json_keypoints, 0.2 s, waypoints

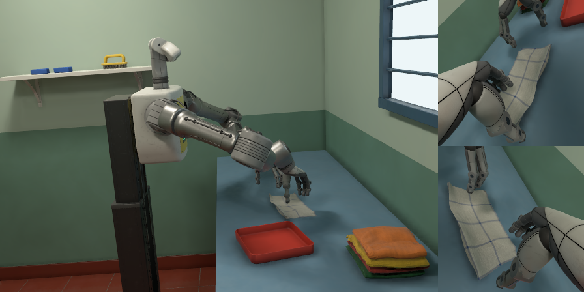R 557 -87 888, 0 0 -100, 70 71 0, 87, tips 10 -1 134, 25 103 136, 6 103 135, -11 104 131. L 472 108 883, 0 1 -100, -86 51 0, 87, tips 10 1 134, 25 -103 136, 7 -103 135, -11 -103 132. Base. Camera 312 -1725 1482, -2 98 -22, 100 1 -7
{"right": {"points": [556.6, -86.2, 1007.6, 519.3, -125.0, 887.7, 594.6, -48.5, 887.6], "thumb": [10.2, -0.8, 134.1], "index": [25.1, 102.7, 135.5], "middle": [6.5, 102.8, 135.1], "ring": [-11.2, 103.7, 130.9]}, "left": {"points": [472.4, 107.8, 1003.5, 426.1, 135.8, 883.7, 518.5, 81.2, 883.3], "thumb": [10.2, 0.9, 134.0], "index": [24.9, -102.5, 135.9], "middle": [6.6, -102.7, 135.5], "ring": [-11.4, -103.2, 131.5]}, "base": [0.0, 0.0, 0.000]}

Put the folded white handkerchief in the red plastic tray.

{"right": {"points": [581.5, -82.5, 1008.5, 553.4, -127.7, 888.3, 609.8, -36.7, 888.6], "thumb": [10.4, -0.1, 134.2], "index": [25.1, 102.2, 135.5], "middle": [6.4, 102.3, 135.1], "ring": [-11.2, 103.1, 131.3]}, "left": {"points": [479.2, 94.9, 1004.1, 440.6, 131.8, 884.1, 517.7, 57.6, 884.2], "thumb": [10.4, 0.1, 134.1], "index": [24.8, -102.0, 135.9], "middle": [6.5, -102.2, 135.5], "ring": [-11.3, -102.6, 131.5]}, "base": [0.1, 0.3, 0.000]}
